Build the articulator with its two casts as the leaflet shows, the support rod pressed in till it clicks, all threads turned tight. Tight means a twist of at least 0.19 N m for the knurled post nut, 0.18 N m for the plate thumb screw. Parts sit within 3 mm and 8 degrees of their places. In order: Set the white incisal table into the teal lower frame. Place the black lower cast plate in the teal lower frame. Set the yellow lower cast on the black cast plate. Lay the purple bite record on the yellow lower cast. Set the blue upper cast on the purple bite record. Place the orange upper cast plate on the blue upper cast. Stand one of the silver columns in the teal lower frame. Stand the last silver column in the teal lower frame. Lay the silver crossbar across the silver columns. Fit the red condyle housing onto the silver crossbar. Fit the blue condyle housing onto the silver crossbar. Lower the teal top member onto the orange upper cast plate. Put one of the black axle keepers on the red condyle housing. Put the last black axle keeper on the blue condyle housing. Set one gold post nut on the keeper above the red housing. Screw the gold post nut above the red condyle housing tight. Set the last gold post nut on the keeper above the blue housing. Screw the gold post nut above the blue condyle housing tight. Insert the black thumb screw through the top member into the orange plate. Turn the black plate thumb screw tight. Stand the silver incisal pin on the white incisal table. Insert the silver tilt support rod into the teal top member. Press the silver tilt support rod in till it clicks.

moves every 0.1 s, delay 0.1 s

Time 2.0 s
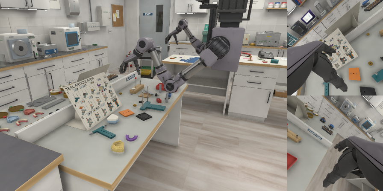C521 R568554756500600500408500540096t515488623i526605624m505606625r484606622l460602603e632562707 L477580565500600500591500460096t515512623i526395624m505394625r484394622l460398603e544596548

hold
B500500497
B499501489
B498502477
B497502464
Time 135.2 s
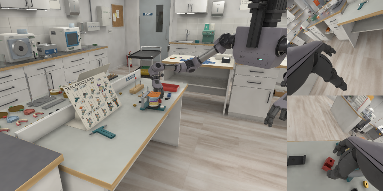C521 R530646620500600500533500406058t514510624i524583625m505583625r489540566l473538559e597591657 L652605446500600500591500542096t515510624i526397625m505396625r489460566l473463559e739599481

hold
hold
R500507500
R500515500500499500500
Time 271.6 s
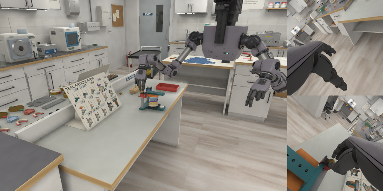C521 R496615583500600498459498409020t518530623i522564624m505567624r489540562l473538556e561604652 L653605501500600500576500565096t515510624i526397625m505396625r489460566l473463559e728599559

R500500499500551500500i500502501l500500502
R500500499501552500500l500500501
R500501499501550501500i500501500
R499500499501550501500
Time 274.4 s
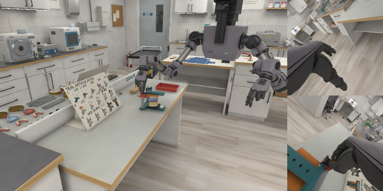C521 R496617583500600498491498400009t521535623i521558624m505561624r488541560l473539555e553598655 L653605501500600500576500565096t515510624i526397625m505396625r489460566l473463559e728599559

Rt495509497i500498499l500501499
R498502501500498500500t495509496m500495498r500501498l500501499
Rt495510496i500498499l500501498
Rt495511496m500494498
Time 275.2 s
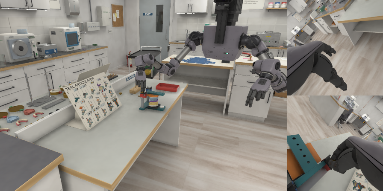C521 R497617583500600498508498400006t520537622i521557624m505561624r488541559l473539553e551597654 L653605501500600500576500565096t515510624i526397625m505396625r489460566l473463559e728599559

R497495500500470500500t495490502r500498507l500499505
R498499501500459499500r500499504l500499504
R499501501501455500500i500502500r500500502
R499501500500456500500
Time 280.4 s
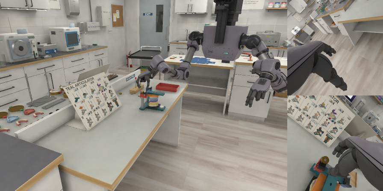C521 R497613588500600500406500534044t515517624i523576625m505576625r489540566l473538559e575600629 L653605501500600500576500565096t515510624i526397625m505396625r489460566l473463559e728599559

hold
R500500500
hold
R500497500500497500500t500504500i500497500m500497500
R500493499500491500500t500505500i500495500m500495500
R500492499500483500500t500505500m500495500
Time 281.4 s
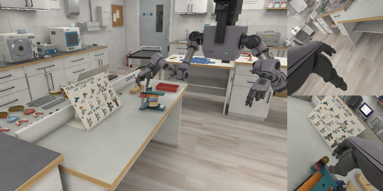C521 R497611587500600500401500487028t515525624i522569625m505568625r489540566l473538559e574604636 L653605501500600500576500565096t515510624i526397625m505396625r489460566l473463559e728599559

R500500498500465500500t501509498i500496499m500496499r500500498l500500499
R500500498500465500500t500501500i500501500m500499500r500501500l500499500
R499500498500464500500t500506499i500497500m500496499r500500499l500500499
R499500498499465500500t500497501i500500501m500501501r500500501l500500501
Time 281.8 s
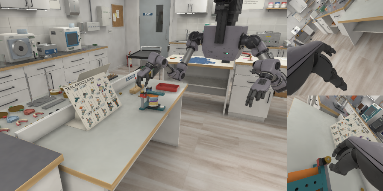C521 R497611586500600501424500435021t515530624i522567625m505565625r489540565l473537559e568605645 L653605501500600500576500565096t515510624i526397625m505396625r489460566l473463559e728599559

R499499498499465500500
R499500499500465499500
R499500499500465499500m500501500
R499500499499465499500
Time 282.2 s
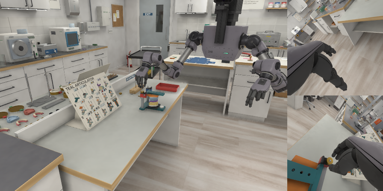C521 R496611586500600501460501408024t515527624i522567626m505566626r489540566l473538560e558602654 L653605501500600500576500565096t515510624i526397625m505396625r489460566l473463559e728599559

R499500498499466499500
R499500498499465499500
R499499498499465499500
R499500499499465499500
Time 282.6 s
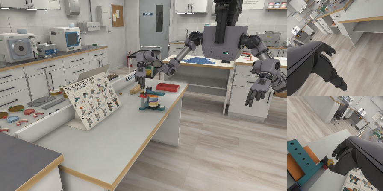C521 R496611585500600500509500400024t515527624i522567626m505567625r489540566l473538560e549595655 L653605501500600500576500565096t515510624i526397625m505396625r489460566l473463559e728599559

R499500498500465500500
R499500498500465500500
R500500497499465500500
R499501498499466500500
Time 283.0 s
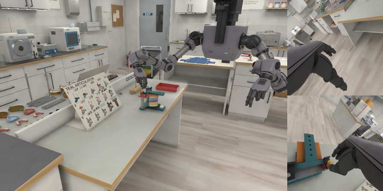C521 R496611584501600499557499418024t515527624i522567626m505567625r489540566l473538560e543584645 L653605501500600500576500565096t515510624i526397625m505396625r489460566l473463559e728599559

R499503498500470500500
R500508499500476500500
R500514499500485500500
R500515500501493500500
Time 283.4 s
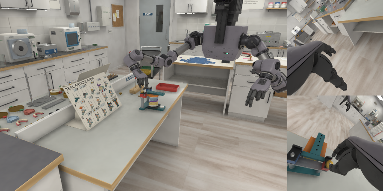C521 R496614583502600499581498442024t515527625i522567626m505567625r489540566l473538560e541573636 L653605501500600500576500565096t515510624i526397625m505396625r489460566l473463559e728599559

R500509500
hold
R500500500500500501500
hold
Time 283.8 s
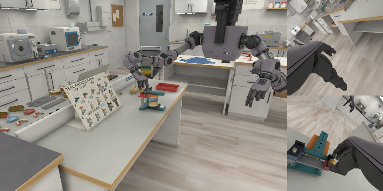C521 R496616583501600499583499444024t515527625i522567626m505567625r489540566l473538560e541572635 L653605501500600500576500565096t515510624i526397625m505396625r489460566l473463559e728599559

R500500500
R499497501500502500500t500497500i500503500m500503500
R499491500500505500500t500493500i501506500m500506500
R500490501500513500500t500491500i501509500m500509500
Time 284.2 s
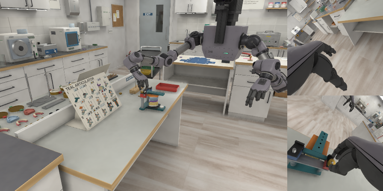C521 R496615583501600499581499441030t515525625i522569626m505569625r489540566l473538560e542573636 L653605501500600500576500565096t515510624i526397625m505396625r489460566l473463559e728599559

R500494502500522500500
R501500503500529500500
R501500502499533500500
R501500502499535499500
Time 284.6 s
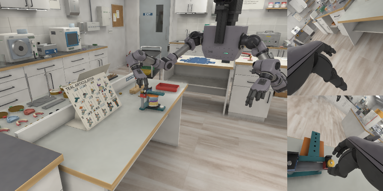C521 R496613584500600499547499412043t515518625i523576626m505576625r489540566l473538560e544586647 L653605501500600500576500565096t515510624i526397625m505396625r489460566l473463559e728599559

R500500502499536499500
R500501502500535500500
R500501502500536500500
R500500502499536500500
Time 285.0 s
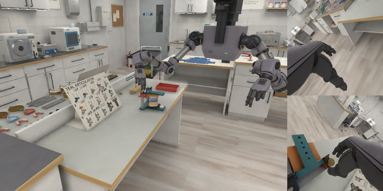C521 R496613585500600499497499400043t515518625i523576626m505576625r489540566l473538560e550596656 L653605501500600500576500565096t515510624i526397625m505396625r489460566l473463559e728599559

R500500502499535500500
R501500502500535500500
R501500502501535500500
R500500502501536500500
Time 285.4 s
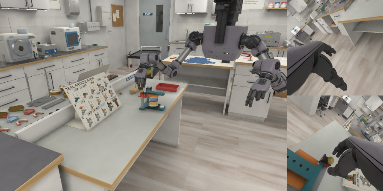C521 R496613586499600498455498411043t515518625i523576626m505576625r489540566l473538560e559603656 L653605501500600500576500565096t515510624i526397625m505396625r489460566l473463559e728599559

R500501502500536499500
R500501502500535499500
R500500502501535500500
R500500501502535500500
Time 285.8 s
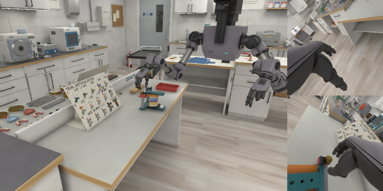C521 R496613587499600498413499451043t515518625i523576626m505576625r489540566l473538560e569606647 L653605501500600500576500565096t515510624i526397625m505396625r489460566l473463559e728599559

R500500501502535499500
R500501501501534499500
R500501501501533500500
R500503501501526500500
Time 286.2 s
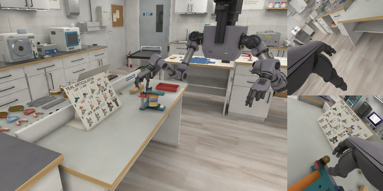C521 R496613588500600499400500492043t515518625i523576626m505576625r489540566l473538560e574604637 L653605501500600500576500565096t515510624i526397625m505396625r489460566l473463559e728599559

R500508501501518500500
R500513501501509500500
R501517500
R501514500500503499500
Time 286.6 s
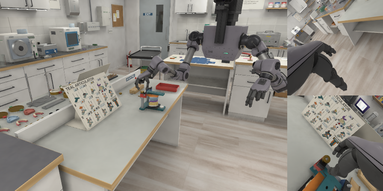C521 R496619588500600500400500509043t515518625i523576626m505576625r489540566l473538560e576604635 L653605501500600500576500565096t515510624i526397625m505396625r489460566l473463559e728599559

R501507500500505499500
R501501500500507500500
R501500500500508500500
R502500499500509500500
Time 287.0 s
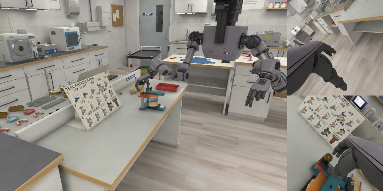C521 R496620588500600500402500520043t515518625i523576626m505576625r489540566l473538560e577604634 L653605501500600500576500565096t515510624i526397625m505396625r489460566l473463559e728599559

R501500499500509500500
R502500499500508500500
R501500500500508500500t500499500
R501500500500506500500
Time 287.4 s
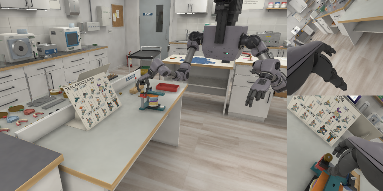C521 R497620588500600500405500532043t515518624i523576626m505576625r489540566l473538560e577602631 L653605501500600500576500565096t515510624i526397625m505396625r489460566l473463559e728599559

Rt500499500
R500497500
R500492499
R500487499
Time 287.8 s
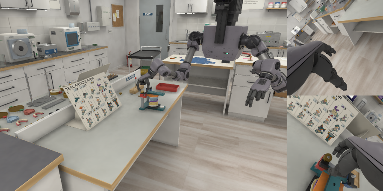C521 R497618588500600500405500533044t515517624i523576626m505576625r489540566l473538560e576601631 L653605501500600500576500565096t515510624i526397625m505396625r489460566l473463559e728599559

R500484500
R500486500500501500500
hold
R500499500
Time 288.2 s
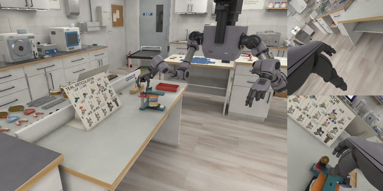C521 R497613588500600500406500533044t515517624i523576626m505576625r489540566l473538560e575600629 L653605501500600500576500565096t515510624i526397625m505396625r489460566l473463559e728599559

hold
hold
R500495500500494500500t500504500i500496500m500496500
R500491499500487500500t500505500i499494500m500495500
R499493499500478500500t500505500m500495500
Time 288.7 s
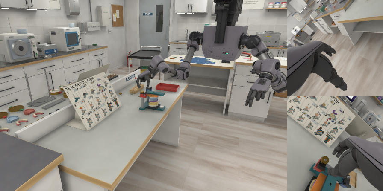C521 R497612588500600500403500525038t515520624i523573626m505573625r489540566l473538560e575600630 L653605501500600500576500565096t515510624i526397625m505396625r489460566l473463559e728599559

R499498498500471500500t500505500i499494500m500495500
R500500499500467500500t500504500m500495500
R500500498500466500500t500504500
R499499498500465500500t500505499i500496499m500497499l500500499
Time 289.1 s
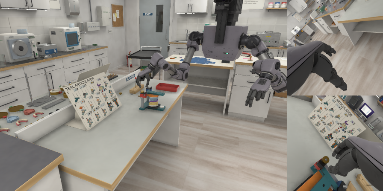C521 R497611587500600500402500480027t515525625i522567626m505567625r489540566l473538560e574604637 L653605501500600500576500565096t515510624i526397625m505396625r489460566l473463559e728599559

R499499498500465500500t500501500i500499500m500499500
R500500499499466500500t500501500
R500500498499466500500
R499500498500465500500i500501500l500500501
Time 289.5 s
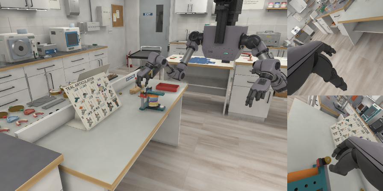C521 R497611586500600500420500440024t515527624i522566626m505566625r489540566l473538559e567605647 L653605501500600500576500565096t515510624i526397625m505396625r489460566l473463559e728599559

R499500498500465499500
R499500499500465499500
R499500499499465499500
R499500498499465499500
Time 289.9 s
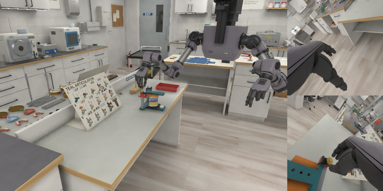C521 R496611586499600501459500409025t515527624i522567626m505566625r489540566l473538560e557601654 L653605501500600500576500565096t515510624i526397625m505396625r489460566l473463559e728599559

R499500498499465499500
R499499498499465499500
R499500499500466499500
R499500498500466500500
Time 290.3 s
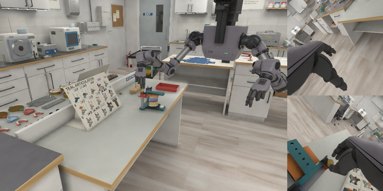C521 R496611585500600500510500400025t515527624i522567626m505566625r489540566l473538560e548593654 L653605501500600500576500565096t515510624i526397625m505396625r489460566l473463559e728599559

R499500498499466500500
R499500498499465500500
R499500498500465500500
R499501497500468500500
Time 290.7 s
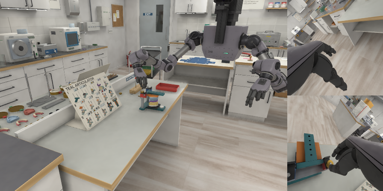C521 R496611584501600499562499421025t515527624i522567626m505566625r489540566l473538560e543582644 L653605501500600500576500565096t515510624i526397625m505396625r489460566l473463559e728599559

R499505498500472500500
R500511499500479500500
R501516500500489500500
R501513501500496500500
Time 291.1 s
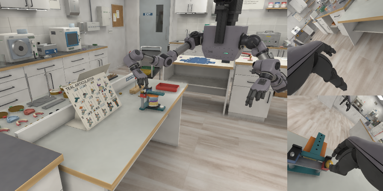C521 R496614583502600499582498442025t515527624i522567626m505566625r489540566l473538560e541572635 L653605501500600500576500565096t515510624i526397625m505396625r489460566l473463559e728599559

hold
hold
hold
R500503500t500502500i500498500m500498500
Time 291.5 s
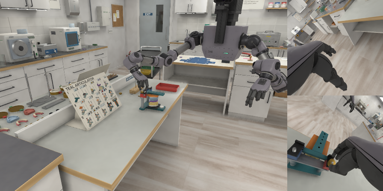C521 R496616583502600499583498444025t515527624i522567626m505566625r489540566l473538560e541572635 L653605501500600500576500565096t515510624i526397625m505396625r489460566l473463559e728599559

R499505500500504500500t500505500i499494500m500495500
R499504499500518500500t500505500m500495500
R500502500501533500500t500501500i500499500m500499500
R502502500500546500500t500504499i500499499m500499499l500500499
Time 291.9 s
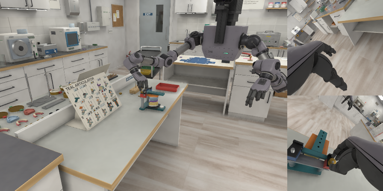C521 R495617583501600499572499431017t515530625i522563626m505562626r489540566l473538560e543581641 L653605501500600500576500565096t515510624i526397625m505396625r489460566l473463559e728599559

R502501500500554500500t501506498i500498498m500498498r500500498l500500497
R503501499499559500500t502508498i500496499m500496499r500500497
R502501499499560500500
R502502499499559500500t501504499r500500497l500501498
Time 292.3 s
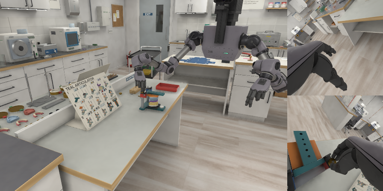C521 R496617583500600499492499400011t515535623i522560624m505562625r489540563l473538557e553599654 L653605501500600500576500565096t515510624i526397625m505396625r489460566l473463559e728599559

R501502499499559500500t501504500i500498500m500497499
R501502499499561500500t502505499m500497498r500501497l500500498
R501502499500560500500t503506498i500498499m500496498l500500498
R502503499501559500500t503507498r500501498
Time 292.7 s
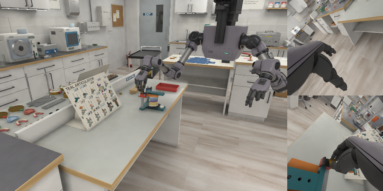C521 R495617583500600498427499431010t513536623i522559625m505562625r489541560l473538555e569606646 L653605501500600500576500565096t515510624i526397625m505396625r489460566l473463559e728599559

R501502499501561501500t503508498i500498499m500494498r500501498l500501498
R501502499501560501500t503509497i500497499r500501498l500501498
R501502499501560500500r500501498
R501502499501559500500r500501498l500501498
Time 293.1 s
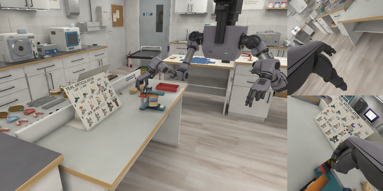C521 R495617583499600499400499509009t512536623i522559624m505562625r488542558l472539553e576600629 L653605501500600500576500565096t515510624i526397625m505396625r489460566l473463559e728599559

R501502499501560500500
R501502499501556500500
R501502499501550500500
R502502500501534500500
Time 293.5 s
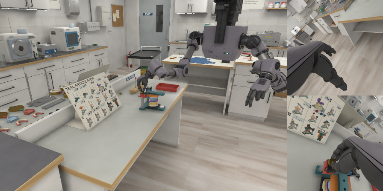C521 R495617583499600501439499579009t512536623i522559624m505563625r488543556l472540551e568583617 L653605501500600500576501565096t515510624i526397625m505396625r489460566l473463559e728599559

R502502500500514499500
hold
hold
R502498500r500500499
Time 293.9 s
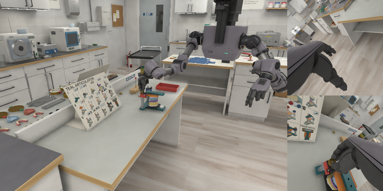C521 R495617583499600501456498590009t512537623i522559624m505562625r488543556l472540551e566579615 L653605501500600500576500565096t515510624i526397625m505396625r489460566l473463559e728599559

R502494500500497500500t504504499i500499500m500496498r500500501l500500501
R501494499500483500500t502496500i500505500m500502499r500499505l500499504
R500496499500466500500t500486502i501511501m500509500r500498508l501498507
R501501500500453500500t499484503m500511502r500499506l500499505
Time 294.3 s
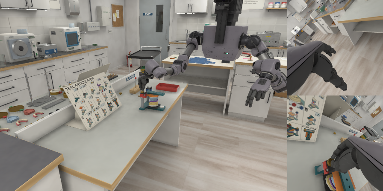C521 R495615582499600501436499577014t515534623i522563624m505563624r488542561l473539555e569586618 L653605501500600500576500565096t515510624i526397625m505396625r489460566l473463559e728599559

R501501501500448500500i501507501m500507501r500499505l500499504
R500500500500446500500r500499503l500499503
R500499501500445501500l500499502
R501499501500445501500
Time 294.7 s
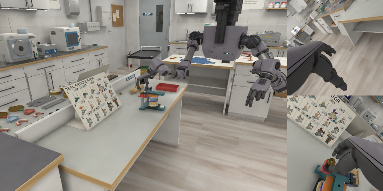C521 R496616582499600500402499520031t515524625i523570625m505570625r489540565l473538559e576601630 L653605501500600500576500565096t515510624i526397625m505396625r489460566l473463559e728599559

R501500500500446500500
R500500500500445500500
R500499500500445500500
R501500501499445499500
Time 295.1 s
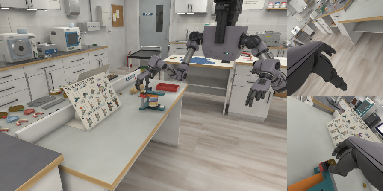C521 R496616583498600500423498436031t514523625i523570625m505570625r489540566l473537560e569606645 L653605501500600500576500565096t515510624i526397625m505396625r489460566l473463559e728599559

R500499500499446499500
R500500501500450499500
R500500501500457499500
R500504501499473498500
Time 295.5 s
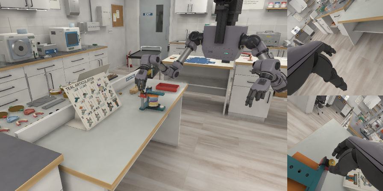C521 R496616583498600499478499403031t514523625i523570625m505570625r489540566l473537560e555600654 L653605501500600500576500565096t515510624i526397625m505396625r489460566l473463559e728599559

R499509501
R500511500500498499500
R500508500
R500504500
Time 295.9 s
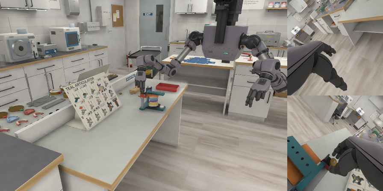C521 R496619583500600498494498400031t514523625i523570625m505570625r489540566l473537560e554599655 L653605501500600500576500565096t515510624i526397625m505396625r489460566l473463559e728599559

hold
hold
hold
R500500500500501500500t501505500i500497500m500497500
Rt501507500i499493500m500493500
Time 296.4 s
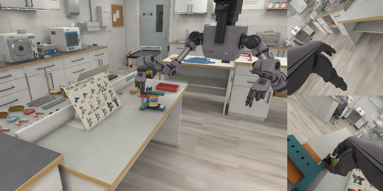C521 R496619583500600498493498400030t515524625i523570625m505569625r489540566l473537560e554599655 L653605501500600500576500565096t515510624i526397625m505396625r489460566l473463559e728599559

R500500500500501500500i499490500m500490500
Rt500506500i500495500m500495500
R500500500500501500500t500502499i500497500m500499499
R500500500500504500500t501516495i500495498m500493497r500500499l500500499
